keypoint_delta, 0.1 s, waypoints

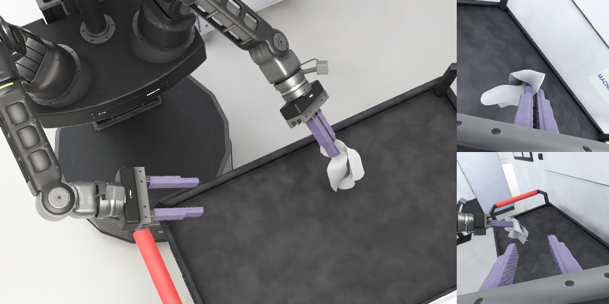R -134 1374 498, 92 38 15, 16 0 -99, 49. L 154 1512 652, 52 53 -67, -50 -44 -74, 4. Camera 2539, -4 92 39, 100 5 0

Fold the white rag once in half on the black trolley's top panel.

R500500500500500500500500500 L503491501498498496501504503
